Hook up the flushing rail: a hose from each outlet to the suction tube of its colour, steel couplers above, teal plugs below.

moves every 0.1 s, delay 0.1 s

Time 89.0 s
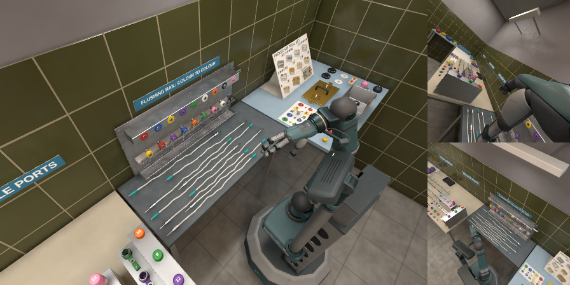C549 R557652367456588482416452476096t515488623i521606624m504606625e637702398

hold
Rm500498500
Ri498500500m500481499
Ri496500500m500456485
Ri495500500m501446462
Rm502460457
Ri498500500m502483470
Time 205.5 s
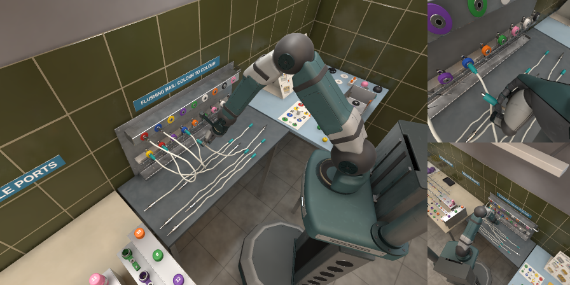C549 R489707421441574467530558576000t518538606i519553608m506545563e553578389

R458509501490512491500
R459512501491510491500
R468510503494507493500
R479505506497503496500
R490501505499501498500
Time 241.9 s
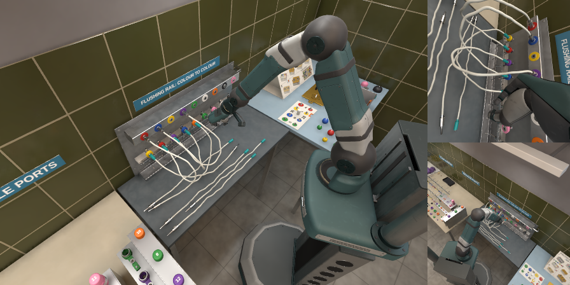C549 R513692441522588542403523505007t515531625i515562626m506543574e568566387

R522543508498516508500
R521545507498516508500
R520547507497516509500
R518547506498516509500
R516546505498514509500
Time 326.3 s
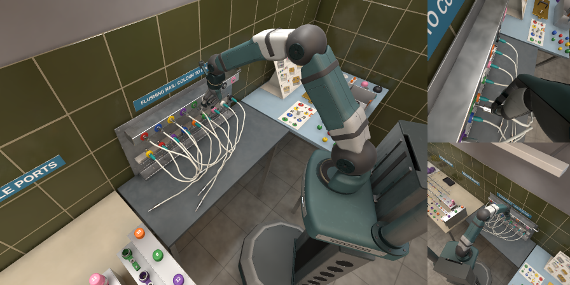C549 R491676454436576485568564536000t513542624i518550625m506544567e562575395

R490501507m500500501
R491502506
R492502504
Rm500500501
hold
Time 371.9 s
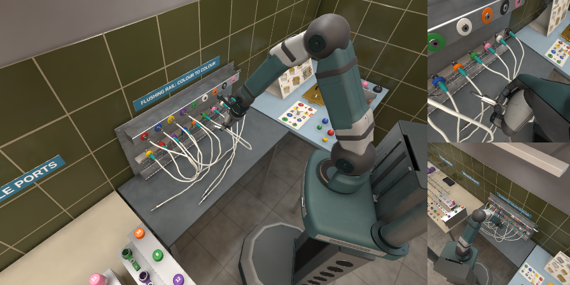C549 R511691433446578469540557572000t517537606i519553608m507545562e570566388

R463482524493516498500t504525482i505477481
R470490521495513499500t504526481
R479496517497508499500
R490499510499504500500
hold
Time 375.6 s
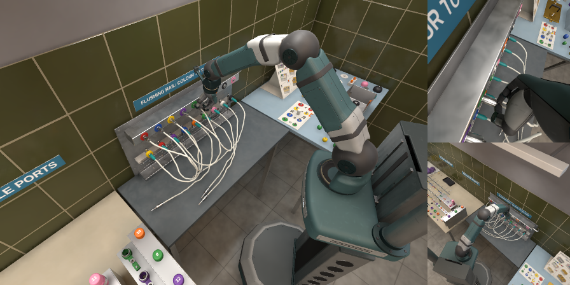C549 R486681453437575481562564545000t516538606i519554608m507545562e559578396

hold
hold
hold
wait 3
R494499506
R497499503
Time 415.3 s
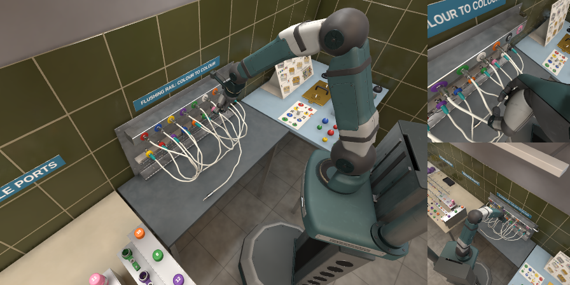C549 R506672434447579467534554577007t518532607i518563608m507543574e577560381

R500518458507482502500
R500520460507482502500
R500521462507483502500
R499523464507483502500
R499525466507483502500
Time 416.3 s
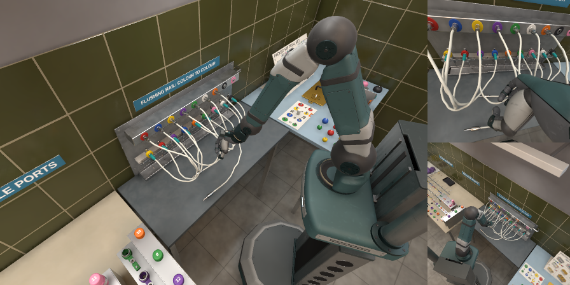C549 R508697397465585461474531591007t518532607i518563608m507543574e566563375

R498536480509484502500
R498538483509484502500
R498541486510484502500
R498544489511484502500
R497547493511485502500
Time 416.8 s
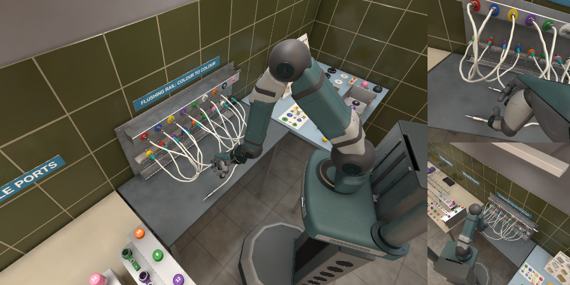C549 R507717387474591467446515583007t518532607i518563608m507543574e547579379

R496546497511487501500
R497538501509490501500
R499527503506493501500
R500514502503497500500
R500504501501499500500
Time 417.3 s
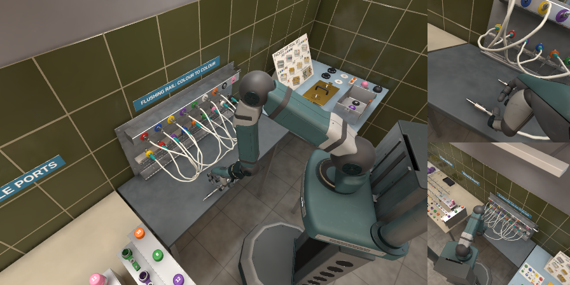C549 R506738387478595477429501571007t518532607i518563608m507543574e533601384

hold
hold
R500501499
R497508496500498500500
R494516492500497499500
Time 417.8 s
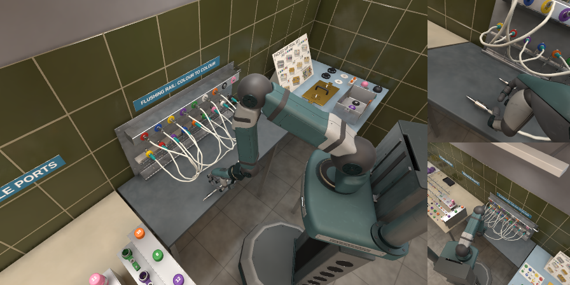C549 R506740386478595478429500570007t518532607i518563608m507543574e532603384

R494519492500497499500
R496518495
R499516498500499500500
R501513499
R501507500
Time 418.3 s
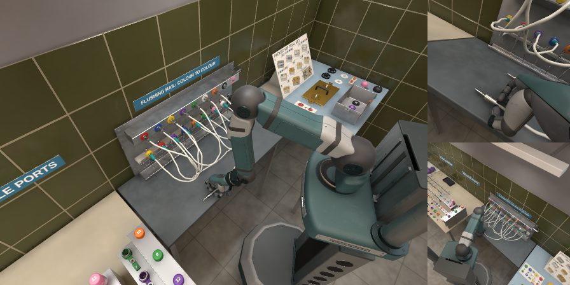C549 R504749384480595477426501567007t518532607i518563608m507543574e528611382

hold
hold
R500502500t499503500i500495500
hold
Rt500503500i501495500
Rt500503500i501495500
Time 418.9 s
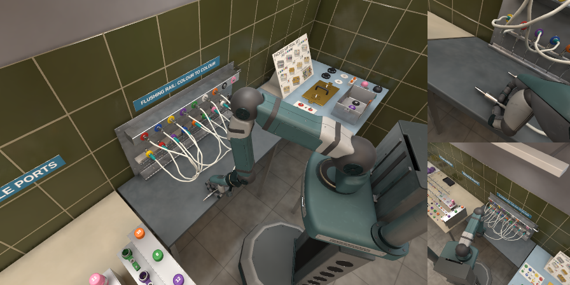C549 R504750384480595478426500567003t518534606i518559608m507543574e528613383

hold
R500502500t499500501i500496501
Rt500503498i500496498
R500501500t502514492i503486491m500500498
R500498500t503524484i505479483m500500497
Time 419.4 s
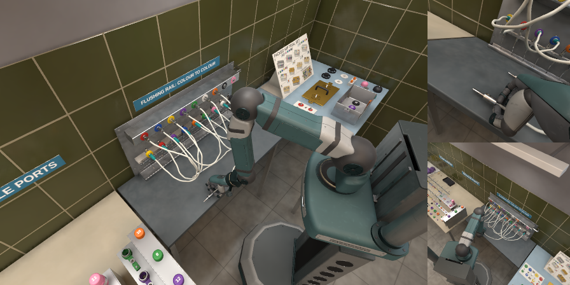C549 R504750384480595478426500567000t518535606i519555608m507543574e528613383

R500492500t503525483i505478482m500500497
R500484500t503521486i505481486m500500497
R500479500t502518490i504483489m500500497
R500479500t502514493i503486492m500500497
R500483500t501511495i502489494m500500497
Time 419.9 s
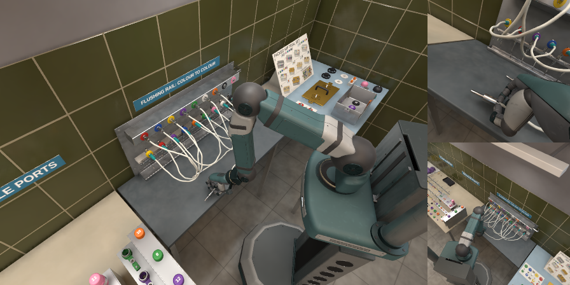C549 R504744384480595477426501567000t518538605i519553607m507544569e530607382

R500490500t501512494i502488493m500500497
hold
Rm500500497
hold
R501498500
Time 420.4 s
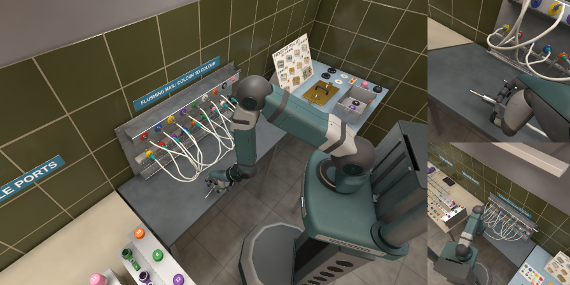C549 R504740384480595477426501567000t518537606i520554608m507544565e531603381

R505487502498502498500m500501499
R511474505496506496500
R517462510493510494500
R521455515492512493500
R522452520492514493500t502515491i502485490
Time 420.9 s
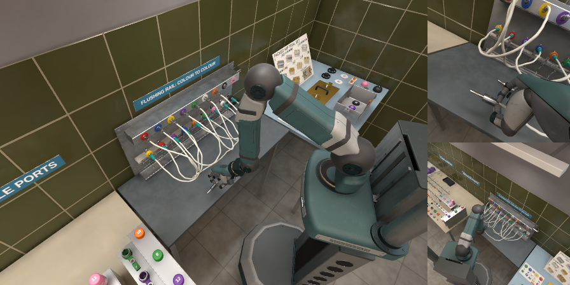C549 R508730386483595474432508573000t518537606i520554608m507545563e538591382

R523453523492515494500t502518489i502483488
R524455527493517494500t502520487i503481486
R524458530493517495500t503522485i504479484
R523461534494518496500t504524483i505477482
R523464537494518497500t504525482i505476481
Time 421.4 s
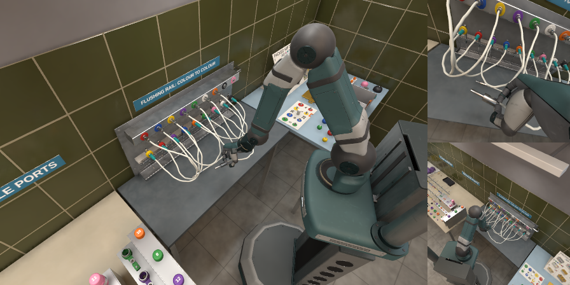C549 R520706398484592466456525587000t518538605i519553607m507545563e563566380

R523467539495519497500
R523470541495519498500
R523473544496519499500
R523476546496519499500t504526481
R523479549496519499500
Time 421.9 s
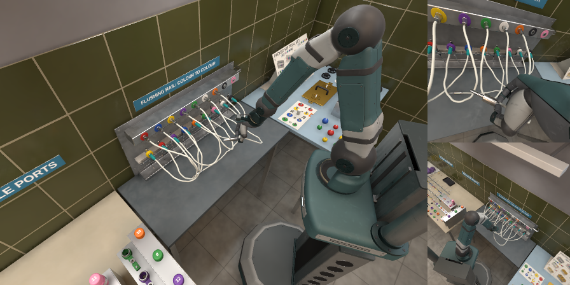C549 R531689417475590464489534593000t518538606i519553608m507545563e582557377

R523482551496519500500
R523486553497519500500
R522489554497519501500
R521492555497519501500
R519495557497518501500
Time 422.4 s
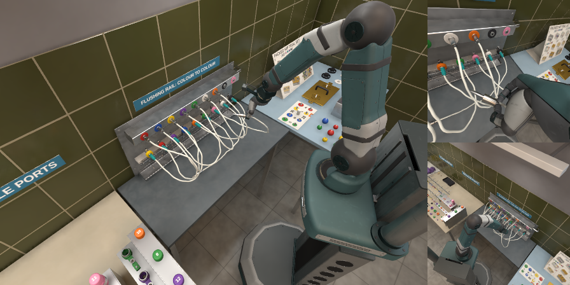C549 R541680442463587468521541589000t518538606i519553608m507545563e588557382

R517499557496517501500
R515502556496517501500
R511505556496517501500
R506507556495517501500
R498509554494517501500
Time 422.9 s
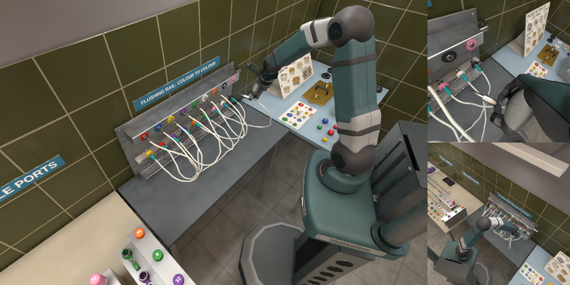C549 R547680472452584475547548574000t518538606i519553608m507545563e587565399

R491509550494516501500
R486506538495512501500
R485503525497507501500
R490500512499503501500
hold
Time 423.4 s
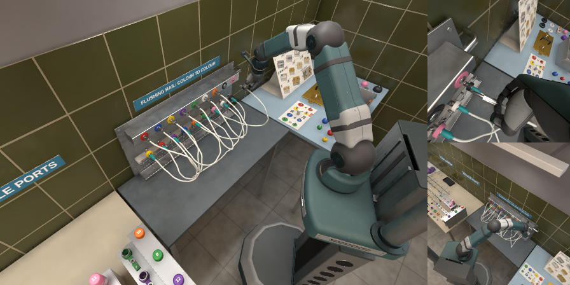C549 R542683494446581479562556556000t518538606i519553608m507545563e582581415

Rt504524483i505477482
R500500500t503521486i504480485m500501499
Rt502518489i503483488m500501498
R500500500500500500500t502514492i503486491
R500499500500501500500t501513493i502487492
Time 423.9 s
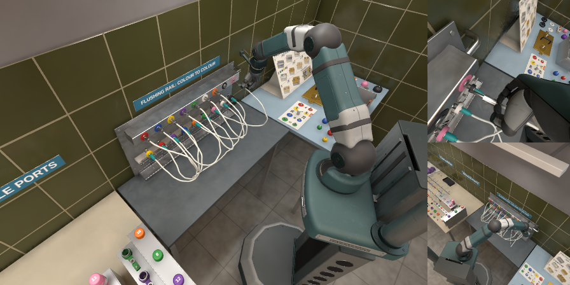C549 R541683496445581479562556555000t518537606i519553608m507545562e582582415

R499498502499502500500t502513493m500500501
R498497504497504499500
R498497505496504499500
R498497505497504499500
R498498504
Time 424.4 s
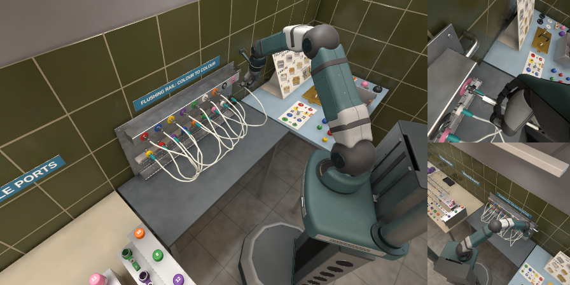C549 R541682497445581479565557550000t518537606i520553608m507546562e581583417

R497499503
R496500503
R496500503500499500500
hold
R499500501500500500500
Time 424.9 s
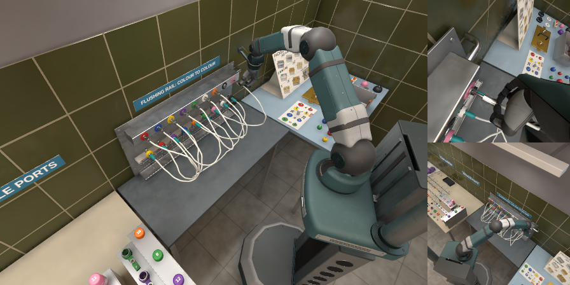C549 R539682499445581479566558548000t518537606i520553608m507546562e580585418

R500500500
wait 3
R500499501
hold
R500499502
R496499505
R493499507500499500500
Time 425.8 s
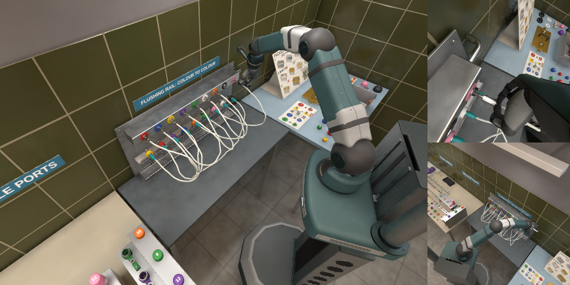C549 R539682500445581479566558548000t518537606i520553608m507546562e580586418

R491500508
R489499509500499500500t503516491i503485490
R488500508500499500500t503519488i503482487
R488499509t504521487i504480485
R486499512501499500500t505523485i505478483
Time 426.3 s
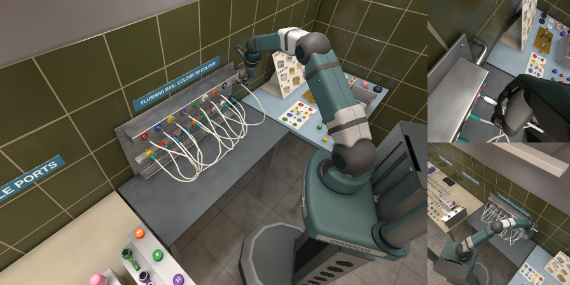C549 R536681502445580477565558549000t516538606i519554608m507546562e578590421

R487500512500498500500t506524483i506476480
R491500508t506525482i506475479
hold
Rt507524483
R492499508501499500500
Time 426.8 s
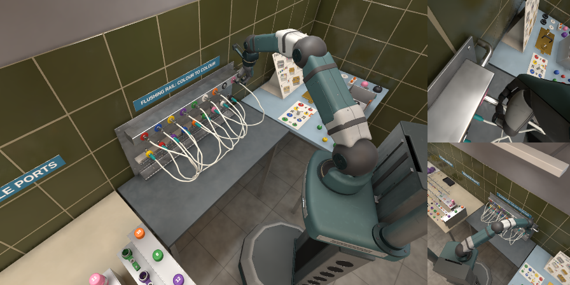C549 R534682504445580477565558549000t515539604i519554608m507546562e577594422

R493499507
R495499505
R498499503501499500500
R501499500
R503499498
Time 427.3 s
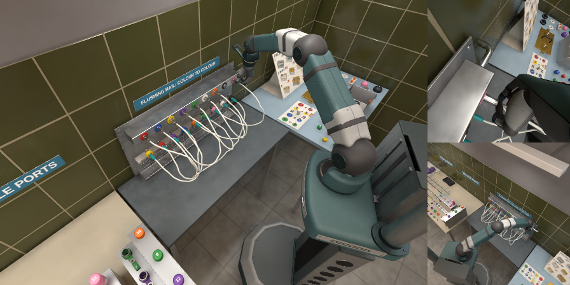C549 R534682504445580478565558549000t515539604i519554608m507546562e577592422

R503499498
R503498500500500500500
R506497503t505521486i506478479
Rt505522486
Rt505522485
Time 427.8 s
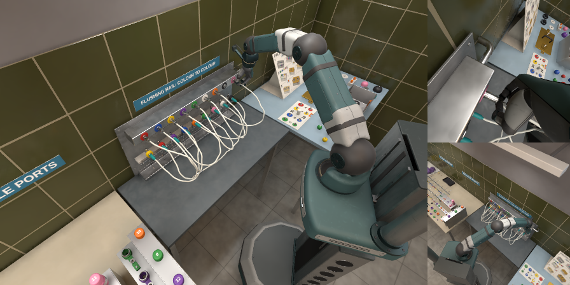C549 R533682502446581477565558550000t517542603i519550608m507546562e577591421

R505498503t505522485m500499501
Rt503516491i504484486m500500502
Rt502502499i501500495m500499507
Rt501491503i499511499m500497508
Rt501489504i499513499m499499508
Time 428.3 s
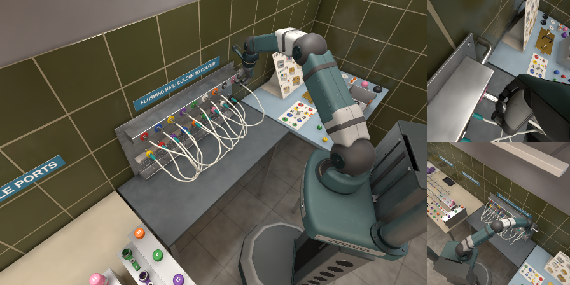C549 R534682502446581477565558550000t517541604i519551608m507544567e577591421

R503497502t500489502i498512499m499500507
Rt500494501i499505500m500501504
Rt500499500i499500500
R499500499t500502500
hold
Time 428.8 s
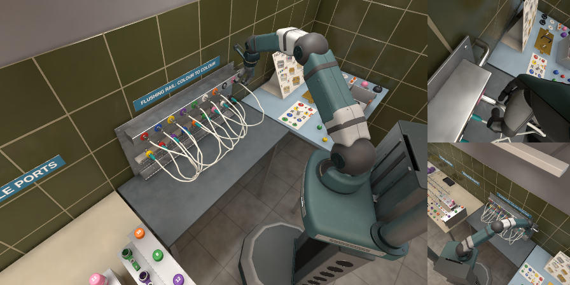C549 R535682503445581478565558549009t518529607i518564608m507544575e578591421

R501498500i500499500
R505493501500501500500
R511486503500502500500
R515483503501502500500
R515482500502501501500
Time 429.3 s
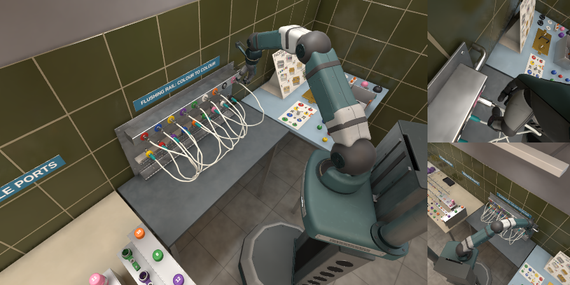C549 R538678504445581479566558548007t518531607i518563608m507544575e579589420

R516484488504498501500
R517486475505495500500
R517491461504491500500
R516497451502489499500
R512505447501487498500
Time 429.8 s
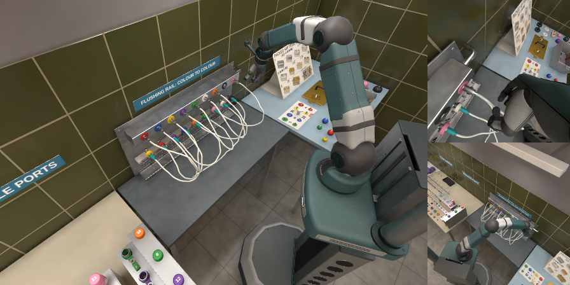C549 R546671492446582480561554558007t518531607i518563608m507544575e585575410

R508510446500487498500
R505515447499487498500
R503518448499486498500
R500521448500486498500
R497524449500485498500
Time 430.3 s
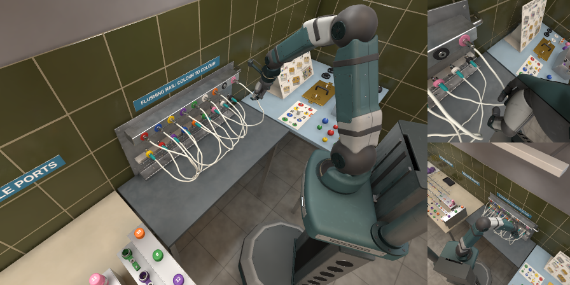C549 R550678464455584469547552572007t518531607i518563608m507544575e588563396

R496526451500485498500
R494528452501484498500
R492530453502484499500
R490532454503483499500
R488533456503483500500
